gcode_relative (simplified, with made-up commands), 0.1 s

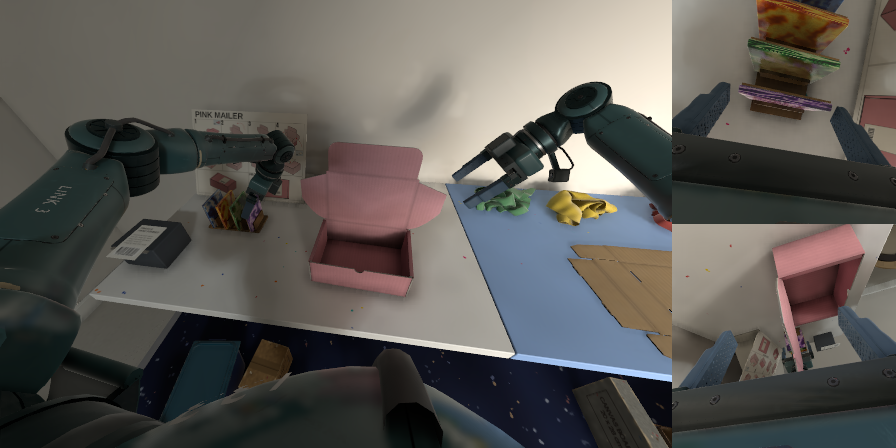R 586 -163 223, -6 61 -79, -100 -3 5, 108. L 586 382 92, -4 52 -85, 100 9 1, 108. Base. Head 13 42. Camera 111 19 495, 72 17 -67, 23 -97 0

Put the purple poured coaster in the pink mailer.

T2 G91 G1 X0.2 Y4.8 Z-6.4 A0.3 B0.3 C0.3 S107.8
